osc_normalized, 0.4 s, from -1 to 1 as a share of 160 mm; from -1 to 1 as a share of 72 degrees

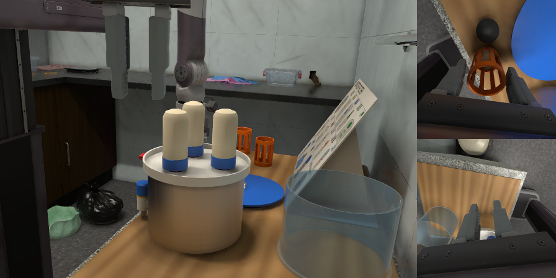R 470 -388 328, 0 -1 -100, -94 -33 0, 26. L 339 121 71, 0 0 -100, 85 -53 0, 68. Base. Camera 636 -704 375, -28 92 -27, 95 30 4

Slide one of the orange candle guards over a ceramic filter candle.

[0.000, 0.000, 0.000, 0.000, 0.000, 0.000, 0.46, -0.001, 0.002, 0.003, 0.000, 0.000, 0.000, -0.07, 0.000, 0.000, 0.000]
